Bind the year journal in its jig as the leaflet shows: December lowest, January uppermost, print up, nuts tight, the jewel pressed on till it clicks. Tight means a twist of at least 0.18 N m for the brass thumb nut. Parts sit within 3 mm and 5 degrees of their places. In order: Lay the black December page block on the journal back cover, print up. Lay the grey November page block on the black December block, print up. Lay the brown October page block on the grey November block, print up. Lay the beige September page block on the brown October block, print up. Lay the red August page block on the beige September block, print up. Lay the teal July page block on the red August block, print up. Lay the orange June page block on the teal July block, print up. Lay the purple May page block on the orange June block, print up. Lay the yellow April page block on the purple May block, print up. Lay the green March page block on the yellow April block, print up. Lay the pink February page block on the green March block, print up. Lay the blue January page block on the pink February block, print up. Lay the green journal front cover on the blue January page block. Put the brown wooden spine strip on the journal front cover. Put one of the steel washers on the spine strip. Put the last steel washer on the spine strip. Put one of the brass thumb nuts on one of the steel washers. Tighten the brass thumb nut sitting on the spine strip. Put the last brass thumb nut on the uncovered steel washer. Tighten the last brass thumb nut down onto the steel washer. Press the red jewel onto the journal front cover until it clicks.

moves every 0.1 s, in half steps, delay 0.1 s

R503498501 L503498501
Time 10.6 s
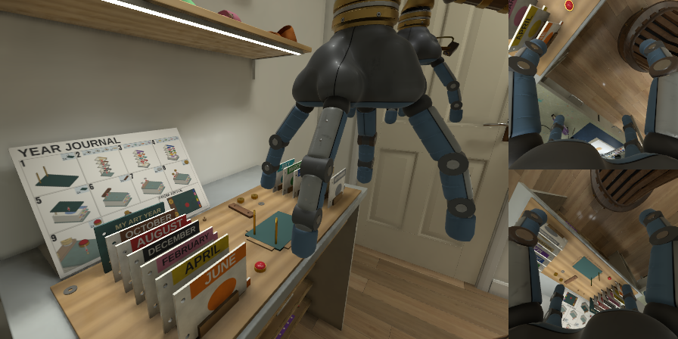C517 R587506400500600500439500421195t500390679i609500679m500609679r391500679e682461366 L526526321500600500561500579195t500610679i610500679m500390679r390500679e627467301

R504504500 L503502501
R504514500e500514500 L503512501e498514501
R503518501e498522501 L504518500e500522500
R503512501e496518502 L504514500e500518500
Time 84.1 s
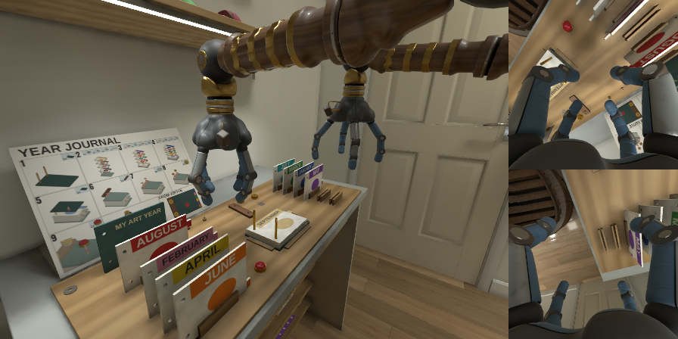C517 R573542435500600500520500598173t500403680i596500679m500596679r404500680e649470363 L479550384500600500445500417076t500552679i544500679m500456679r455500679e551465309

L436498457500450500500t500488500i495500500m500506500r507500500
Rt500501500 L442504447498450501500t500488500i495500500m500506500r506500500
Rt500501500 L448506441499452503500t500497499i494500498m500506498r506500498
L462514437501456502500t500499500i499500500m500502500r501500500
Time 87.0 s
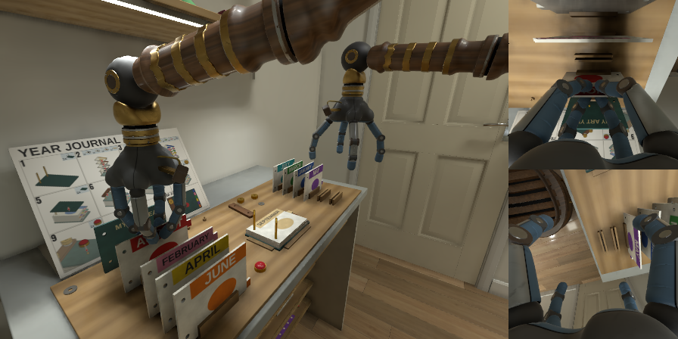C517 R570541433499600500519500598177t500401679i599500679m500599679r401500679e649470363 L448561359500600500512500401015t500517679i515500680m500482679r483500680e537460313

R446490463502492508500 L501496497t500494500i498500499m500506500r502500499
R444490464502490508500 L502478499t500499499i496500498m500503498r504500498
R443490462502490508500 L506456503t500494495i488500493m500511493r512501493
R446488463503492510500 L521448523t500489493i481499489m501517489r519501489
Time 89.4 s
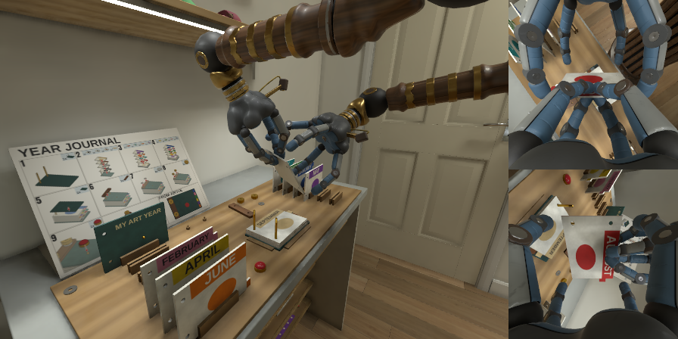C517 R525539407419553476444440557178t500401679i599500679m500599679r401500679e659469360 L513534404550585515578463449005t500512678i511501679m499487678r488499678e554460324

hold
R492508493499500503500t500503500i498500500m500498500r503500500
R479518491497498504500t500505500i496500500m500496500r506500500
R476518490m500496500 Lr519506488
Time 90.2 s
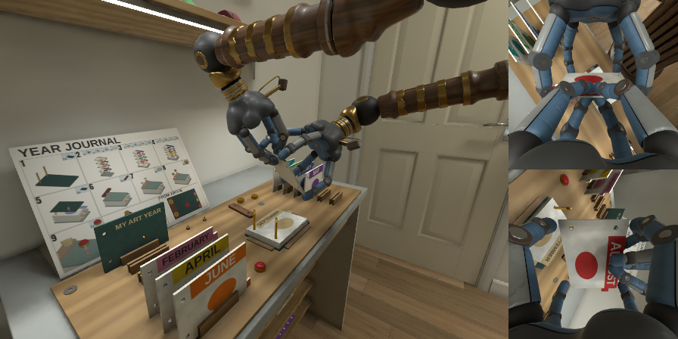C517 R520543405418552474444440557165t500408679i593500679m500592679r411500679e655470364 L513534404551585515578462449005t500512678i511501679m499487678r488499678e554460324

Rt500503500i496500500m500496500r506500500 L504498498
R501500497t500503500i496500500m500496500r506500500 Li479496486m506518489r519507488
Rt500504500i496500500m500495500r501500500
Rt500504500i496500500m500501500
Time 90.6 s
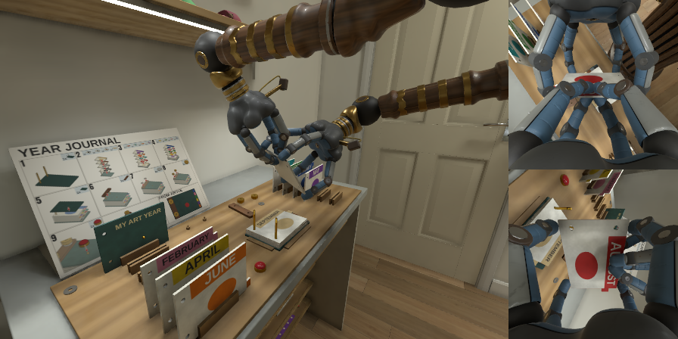C517 R520543405418552474444440557158t500411679i588500679m500589679r416500678e655470364 L513534404551585515578463449005t500512678i511501679m499487678r488499678e554460324

Rt500504500i501500500m500501500
Rt500504500i501500500
Rt500501501i495500501m500494501r506500501
Rt500504501i488500501m500489501r511500501
Rt500507501i484500501m500485501r515500501 Lm507517489r519508488
Ri487499500r513501500
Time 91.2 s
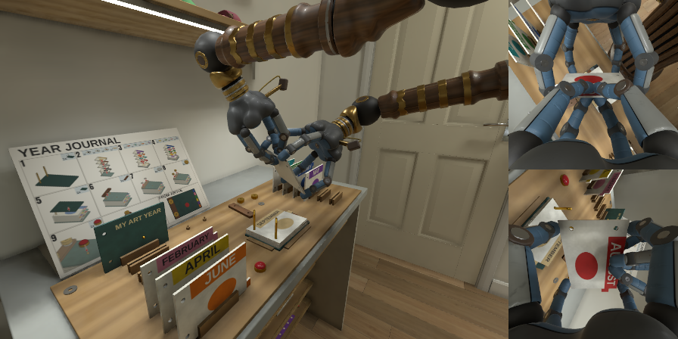C517 R520543405418552474444440557152t500415679i586501679m501587679r417499679e655470364 L513534404551585515578463449005t500512678i511501679m499487678r488499678e554460324

Rt500507500i490497500m498489500r512503500
Rt500507500i491495500m497490500r510505500
Rm496490500
Ri490494500
hold
Lt500493496i489497494m504509495r510504495
Ri490493500m495490500r510506500 L501496497t500499500i499500500m500501500r501500500
L495486496500500504500t500501500i501500500m500499500r499500500
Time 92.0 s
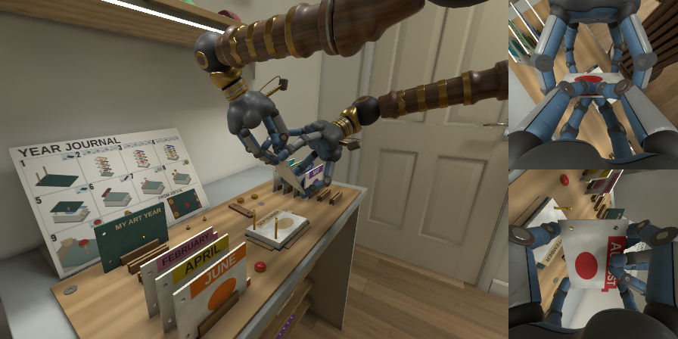C517 R520543405418552474444440557149t500416679i583502679m502584679r420497679e655470364 L513534404551585515578463449005t500512678i511501679m499487678r487499678e554460324

Ri490492500r510507500 L487472493498500513500t500501499i501500499m500499499r499500499
L475460484495506521500t500502499i502500499m501498499r499501499
L463456470496518527500t500502499i502499499m501498499r498501499
R502500499498504496500i490492500m493490501 L457464457499532528500t500508500i510499500m501491501r491501500
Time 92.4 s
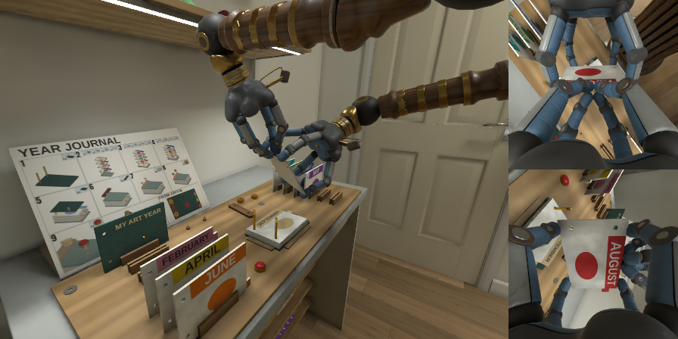C517 R520543405418552474444440557149t500415679i583501679m503584679r420498679e655470364 L508528401541591511580471447011t500515678i514501679m499485678r485499678e556461322

R500504496498510488500 L456478447502544526500t500510500i513499500m500489501r488500500
R496510493497518477500 L456490439503548523500t500508501m500491501r490500501
R496514493495526469500 L460494438502550521500
R496518493494532463500e487500489 L464498437501550520500t500502501
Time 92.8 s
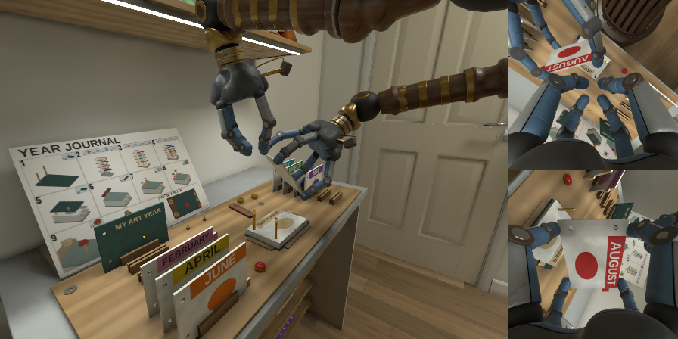C517 R520545405423561481443449565149t500415679i583501679m502585679r420498679e656470363 L498524389525597503563486423031t500525678i525500678m500475678r474500678e555463316

R496518493494532460500e478502493 L469504437503550519500
R496518493494534460500m492490500r510507500 L475512436504550516500
R496518493494534460500 L482522432504552512500
R494520494493534458500 L487528430503552510500
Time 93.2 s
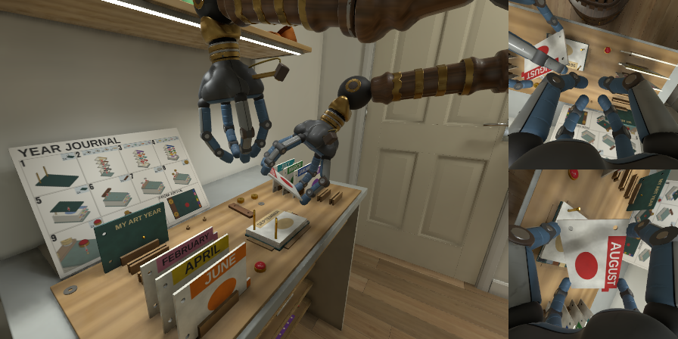C517 R519550404438578493448466578149t500415679i583501679m502585679r420498679e653470362 L491525377513599499535495406033t500527679i527500678m500474679r473500679e557467306

R494520497493534458500 L493534427502552508500
R495520496493534458500m491490500r510508500 L496536429504554507500
R495520496493534456500 L497536427504554507500
R495520496492534459500 L498536428504552507500
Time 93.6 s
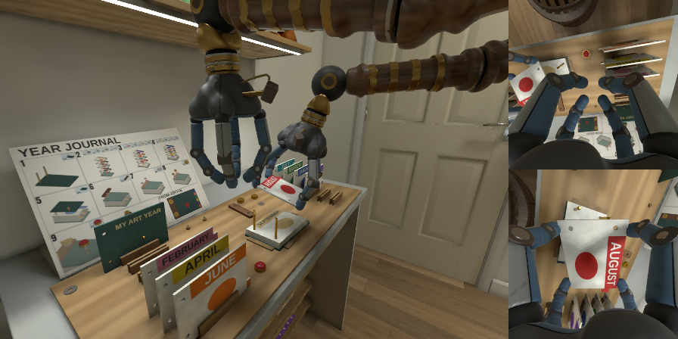C517 R519556403468595501465487593149t500415679i583501679m502585679r419498679e642471372 L488533360506600498489499401033t500527679i527500678m500474679r473500679e561470293

R495520496493532461500 L495534432504548507500
R496516497493526465500 L496528441504542507500
R497508499494518476500 L500520457503532505500
R501504497497512486500 L502512474500520504500
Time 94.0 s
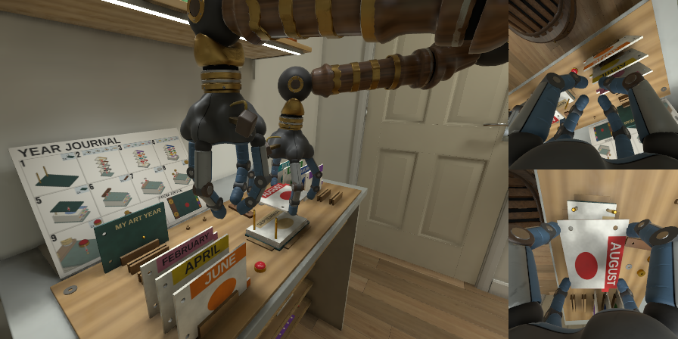C517 R518560403495600501485498599150t500415679i583501679m502585679r419498679e625468387 L487540346501600500456500410033t500527679i527500678m500474679r473500679e567471281

R503502496498506492500
L504498498
L503498501500500500500
hold
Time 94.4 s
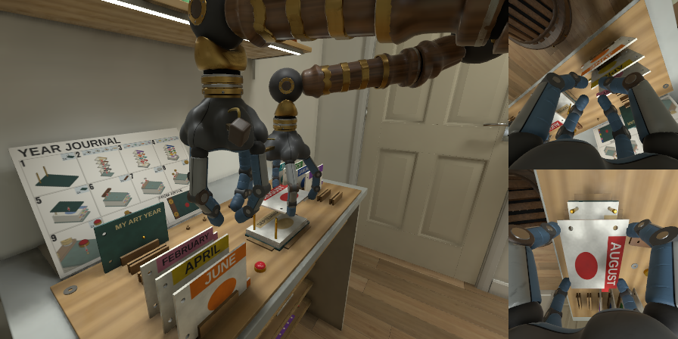C517 R519561402501600500489500599150t500415679i583501679m502585679r419498679e619466390 L487541344499600500451499413033t500527679i527500678m500474679r473500679e568471278

hold
R492504489498500501500
R483508477
R486510478498502501500
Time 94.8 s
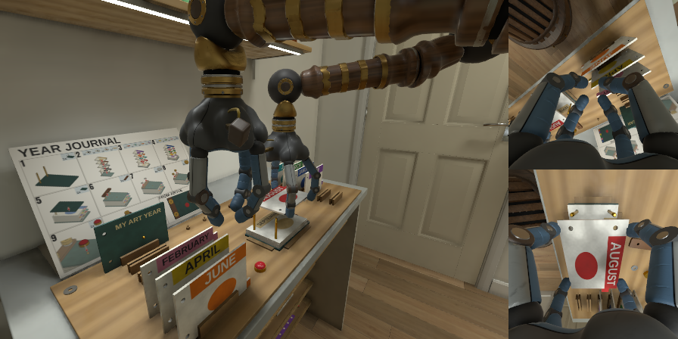C517 R517562401500600500489500599150t500415679i583501679m502585679r419498679e618466390 L487541344500600500451500413033t500527679i527500678m500474679r473500679e568471278

R492510486
R497508495
R502510499
R503514501
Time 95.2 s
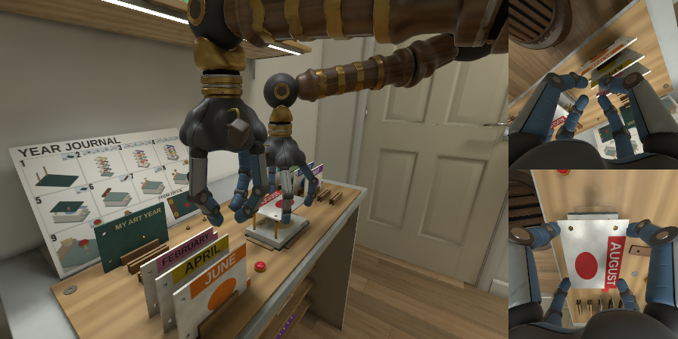C517 R515565398500600499490501599150t500415679i583501679m502585679r419498679e615465391 L487541344500600500451500413033t500527679i527500678m500474679r473500679e568471278

R504520500
R504534498
R502548499
R502544499
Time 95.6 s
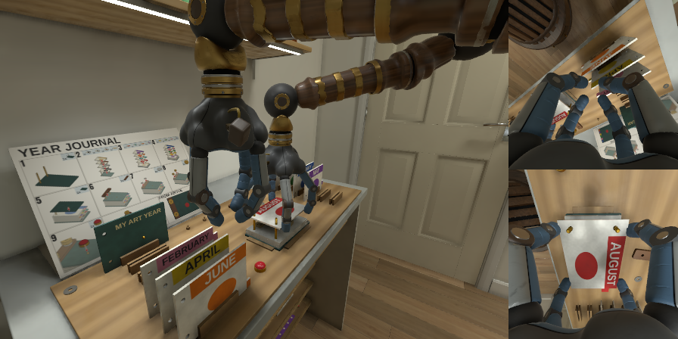C517 R515571398500600499490501599150t500415679i583501679m502585679r419498679e613464391 L487541344500600500451500413033t500527679i527500678m500474679r473500679e568471278

R503532501501500502500
R504518500
R503504501
hold
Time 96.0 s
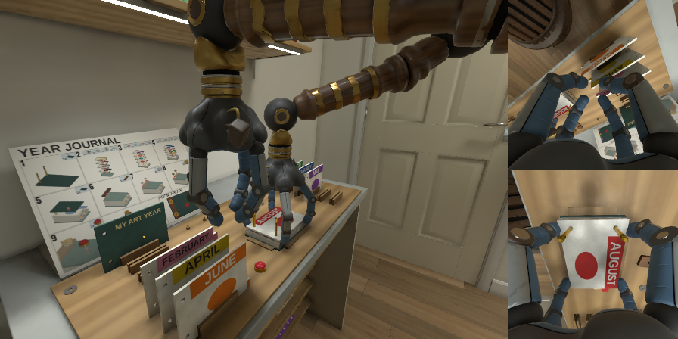C517 R515578398500600499490501599150t500415679i583501679m502585679r419498679e610463392 L487541344500600500451500413033t500527679i527500678m500474679r473500679e568471278

hold
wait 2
R502496499t501503500i495496500m496495500r505504500
R502494499t500501500i500500501m500500501r500500501
R503490501t500499500i501500500m500501500r499500500
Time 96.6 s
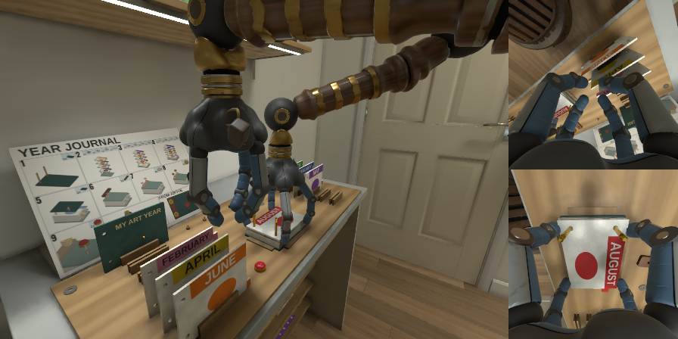C517 R515577398500600499490501599150t500415679i583501679m502585679r419498679e610463392 L487541344500600500451500413033t500527679i527500678m500474679r473500679e568471278

R503484501t500498500i502499500m500501500r499500500
R502466499t500498500i502499500m499502500r498501500
R504454498t500497500i503499500m499503500r497501500
R504468500t500493500i508499500m498509500r489502500
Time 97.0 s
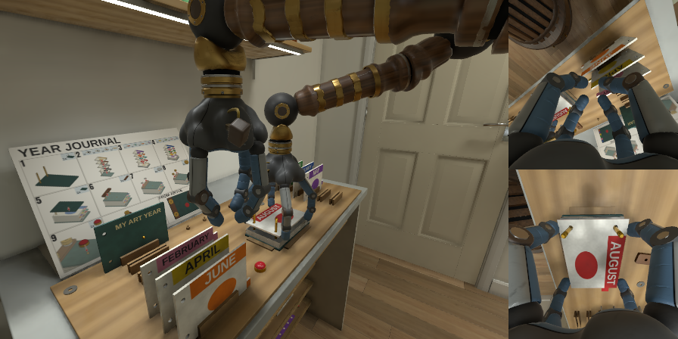C517 R515573398500600499489501599154t500413679i586502679m502587679r417497679e612464392 L487541344500600500451500413033t500527679i527500678m500474679r473500679e568471278

Rt500494500i506499500m499506500r491502500
Rt500497499i504499499m499503499r494501499
hold
R502496499t500508500i499500500m499499500r501500500 Lt500503500i503500500m500497500r497500500
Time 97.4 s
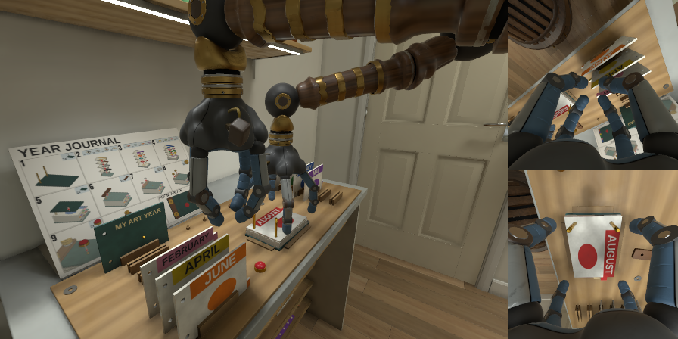C517 R515570398500600499490501599167t500406679i592500679m501593679r408500679e614465391 L487541344500600500451500413033t500527679i527500678m500474679r473500679e568471278

R502480499t500514500i494500500m499494500r507500500 Lt500508500i508500500m500491500r492500500
R503460501t500513500i488500500m500488500r512500500 Lt500513499i513500500m500486500r487500500
R503440510t500507500i489500500m500488500r512500500 Lt500516499i516500500m500483500r483500500
R503430523i488500500m500488500r512500500 Lt500517500i518500500m500482500r482500500
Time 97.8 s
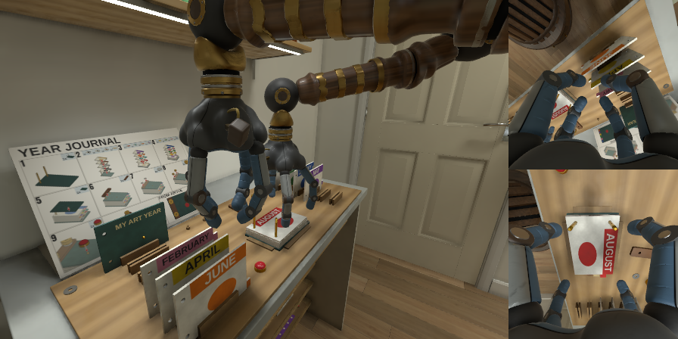C517 R515565398500600499490501599148t500419679i586500679m500587679r414500679e615465390 L487541344500600500451500413049t500535679i534500678m500466678r466500679e568471278

R502440551t500502500i488500500m500488500r512500500 Lt500517500i518500500m500482500r481500500
R501462574t500504500i488500500m500488500r512500500 Lt500517500i519500500m500482500r482500500
R500478589t500507500i488500500m500488500r512500500 Lt500517500i518500500m500482500r482500500
R502488592t500508500i488500500m500488500r512500500e482486543 Lt500517500i518500500m500482500r482500500
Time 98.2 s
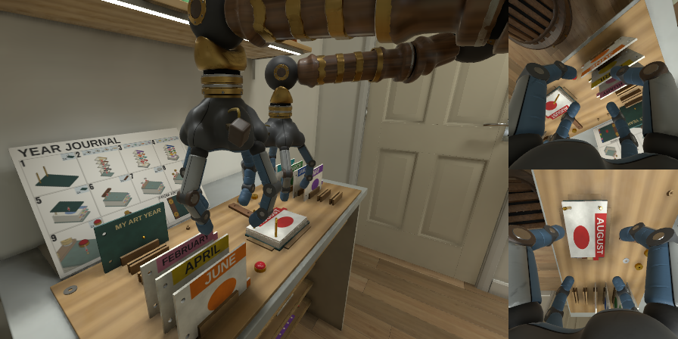C517 R515553409499600499490501599129t500423679i571500679m500572679r429500679e617465392 L487541344500600500451500413094t500557679i556500678m500444679r444500679e568471278

R503490594t500510500i488500500m500488500r512500500 Lt500517500i518500500m500482500r482500500
R504490593t500512500i488500500m500488500r512500500 Lt500517500i518500500m500482500r482500500
R503488591502498499500t500512500i488500500m500488500r512500500 Lt500517500i518500500m500482500r482500500
R503488594t500512500i488500500m500488500r512500500 Lt500518500i518500500m500482500r482500500
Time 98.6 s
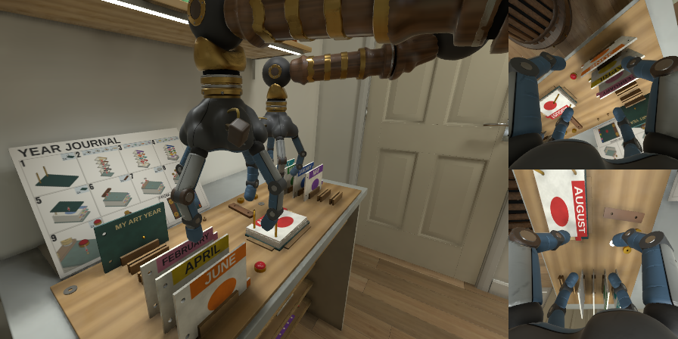C517 R515551429500600499489501599102t500435679i557500679m500557679r444500679e614463401 L487541344500600500451500413138t500580679i578500679m500421679r422500679e568471278

R503490591t500512500i488500500m500488500r512500500 Lt500513500i515500500m500486500r486500500
R506492592t500512500i487500500m500488500r512500500 Lt500509500
R511494592t500512500i487500500m500488500r513500500
R519498590t500512500i487500500m500488500r513500500 Lt500501500
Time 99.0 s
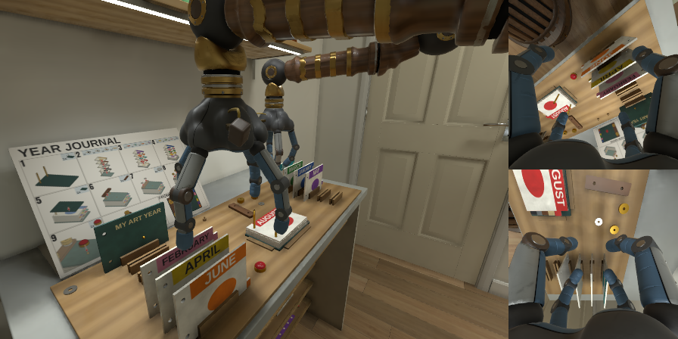C517 R516550450500600500489501599072t500451679i542500679m500543679r458500679e610458410 L487541344500600500451500413176t500598679i598500679m500403679r403500679e568471278

R530504586t500512500i488500500m500487500r512500500 Lt500499500
R539508581t500512500i494500499m500494499r506500499
R547512570
R545514560t500505498i489500496m500490496r510500496
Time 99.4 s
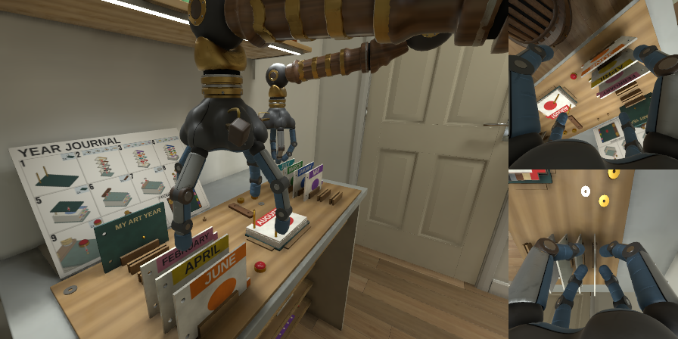C517 R521551469500600499489501599042t500467679i528500679m500529679r472500679e609455418 L487541344500600500451500413177t500599679i599500679m500402679r402500679e568471278

R535512545t500502500i499500500m500498500r501500500
R525506530t500503499i496500499m500497499r503500499
R514502513t500511496i488500494m500488494r512500494
Rt500499500i502500501m500502501r498500501
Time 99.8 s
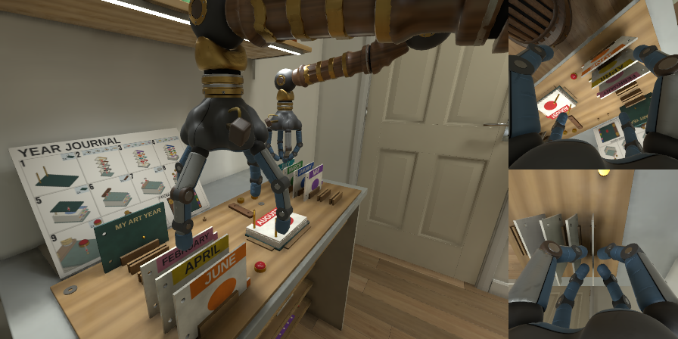C517 R529554480500600499489501599033t500472678i524500678m500525677r476500678e611454421 L487541344500600500451500413177t500599679i599500679m500402679r402500679e568471278

Rt500503499i495500498m500495498r505500498
Rt500496503i509500504m500507504r492500504
R501500497i503500503m500503503r497500503
R501512497t500501502i501500503m500501503r499500503
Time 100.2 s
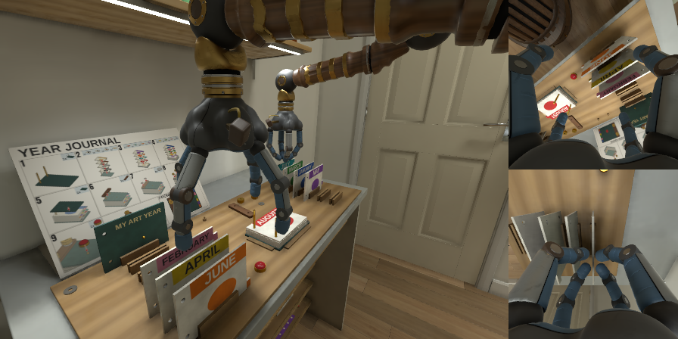C517 R529554480500600500489500599025t500476677i520500676m500521676r480500676e611454421 L487541344500600500451500413177t500599679i599500679m500402679r402500679e568471278

R501526497t500504500i497500501m500497501r503500501
R502530495t500505500i495500500m500495500r505500500
R501526497t500505500i494500500m500495500r506500500
R502514499t500505500i494500500m500495500r506500500
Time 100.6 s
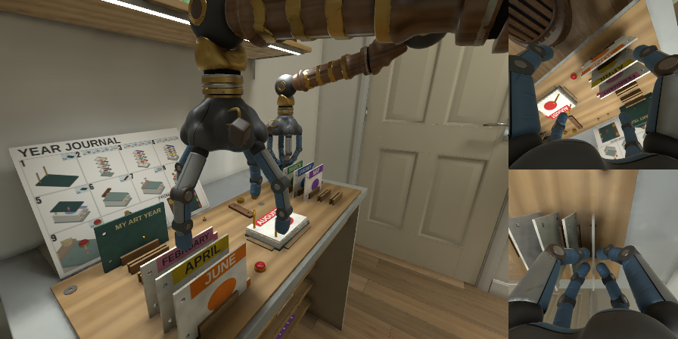C517 R529559480501600500489500599023t500478679i520500679m500521679r480500679e609453422 L487541344500600500451500413177t500599679i599500679m500402679r402500679e568471278

Rt500505500i494500500m500495500r506500500
R503498496t500505500i494500500m500494500r506500500
R503500496t500505500i496500499m500494499r506500499
Rt500501499m500498499r503501498
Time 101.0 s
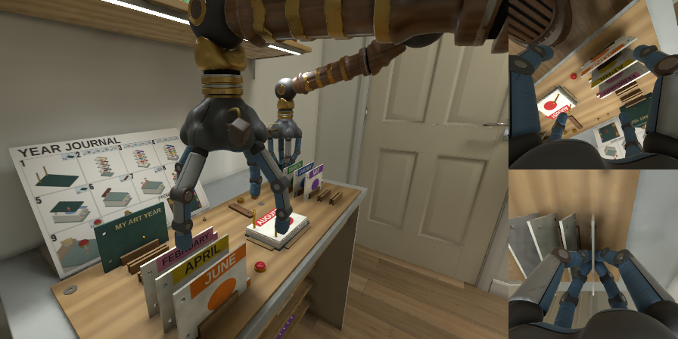C517 R529561480500600500489500599011t500484679i514500680m500516680r485499680e608452422 L487541344500600500451500413177t500599679i599500679m500402679r402500679e568471278

R502496499t500505497i490499494m499491495r510501494
R502478499t500510493i482499489m499484490r517501489 L509500504501506511500
R497458495t500514492i477499486m499479487r522501487e514504501 L520500512502512521500
R484450474r521502487e509504495 L529498516504516529500e523496440
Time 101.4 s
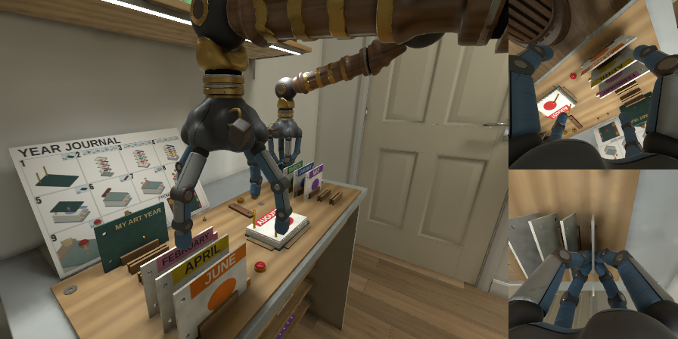C517 R529560480500600500489500599007t500486678i512501679m501513679r488499679e609453422 L487542345497600500449498414177t500599679i599500679m500402679r402500679e569471276

R468454453500498500500t500512493i479498487m499481488r519502488 L532498517505518534500
R451466433 L532498517505518536500
R440478421r519503488 L530500518506518537500
R436482419 L529502521506520537500
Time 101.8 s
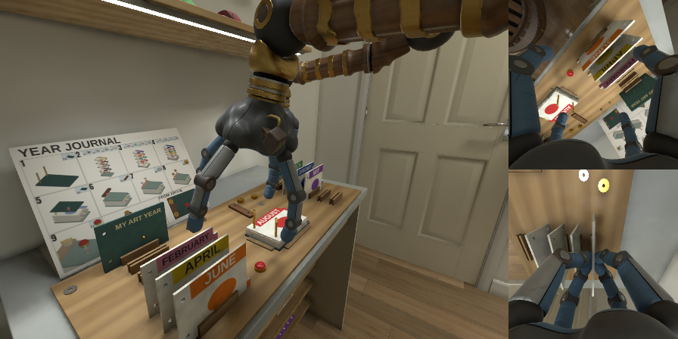C517 R522550471500600500488500599005t500487678i511501679m501512678r489498678e610455418 L493541349473596504440487421177t500599679i599500679m500402679r402500679e575469262

R438482418 L529502521505520536500
R447478413498500496500 L531500520505520536500
R462476407495498496500 L534500521506520537500
R480474404494494492500i480497487 L537502523507522542500
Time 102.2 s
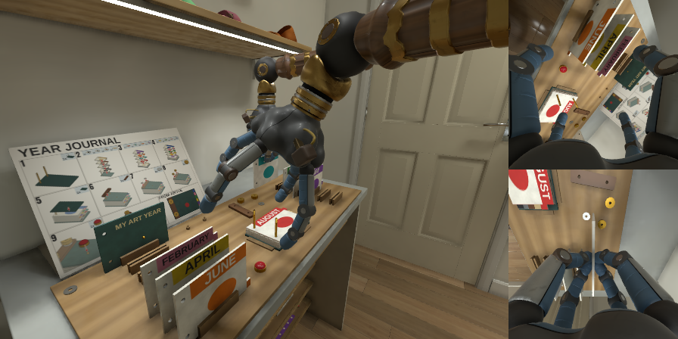C517 R509547453502600500488500599005t500487678i511501679m501512678r489499678e603454414 L498541354450585513435473429177t500599679i599500679m500402679r402500679e577467251

R495474401492492489500 L540502528507524546500
R498472399489492488500 L546502535508526548500
R501472400488494486500e477492487 L548504538508526548500
R501472400488492486500e474490489 L552504551508526548500
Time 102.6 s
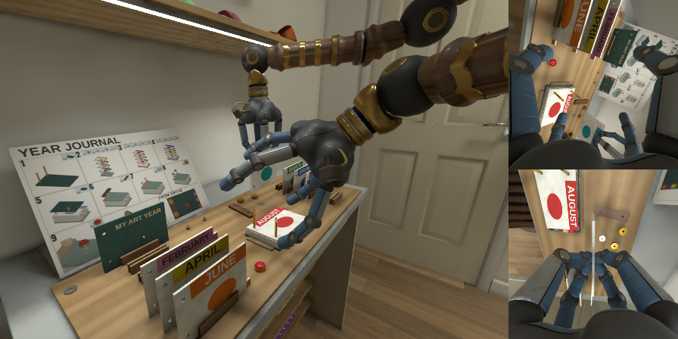C517 R506541431509599495483506598005t500487678i511501679m501512678r489499678e600455408 L506541361428564527435454440177t500599679i599500679m500402679r402500679e578465244

R500474402490492485500e472490486 L558504562507526546500
R502474406490494485500i480496487m498481488r519504488 L562502573506520537500
R501474413489494488500 L557500581505514527500
R503480433490494490500 L532498581504508516500
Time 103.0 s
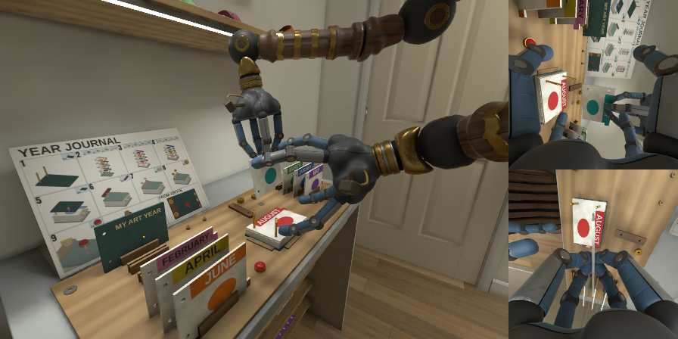C517 R506535409520597489479515597005t500487678i511501679m501512678r489499678e595454404 L517541375418537544443436448177t500599679i599500679m500402679r402500679e576467251

R503486455494496492500 L505496572502506508500
R502492478 L485496553499504503500
L477496533
R502498499 L482496514
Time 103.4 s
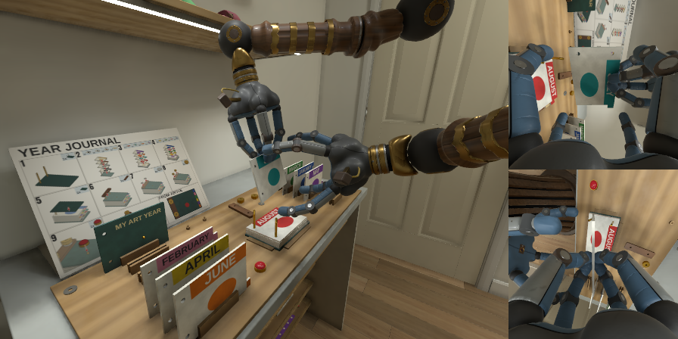C517 R506532398525596486477520595005t500487678i511501679m501512678r489499678e592453401 L520540390417529548447432450177t500599679i599500679m500402679r402500679e574470265

Ri480495487r519505488
hold
L504498498
L500500500t500497500i497500500m500502500r502500500
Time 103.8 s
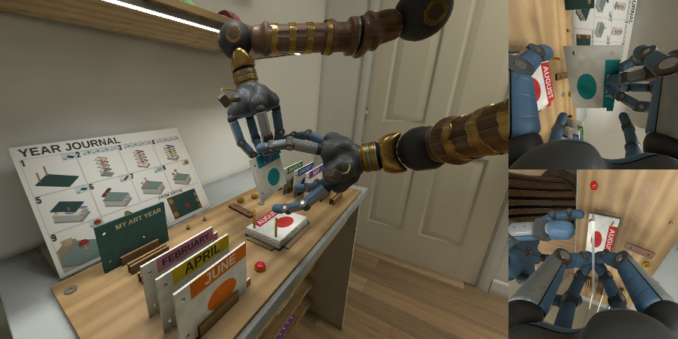C517 R506532398525596485477521595005t500487678i511501679m501512678r489499678e592453401 L517540392418529548446432450177t500599679i599500679m500402679r402500679e574470266

L488504507t500495500i495500500m500504500r504500500
L475510513t500495500i495500500m500504500
L472512515502498499500i495500500m500504500r504500500
L475510513t500498500i495500500m500505500r504500500
